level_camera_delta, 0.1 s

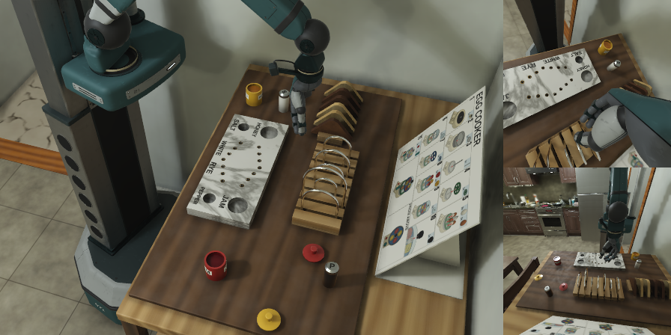R 114 887 947, 4 80 -60, -5 60 80, 18, tips 15 30 124, 21 64 125, 4 64 125. Base. Camera 1066, 0 73 68, 100 0 0

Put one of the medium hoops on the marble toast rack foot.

R505502502500502500499t500500500i500500499m500500500 B500500500
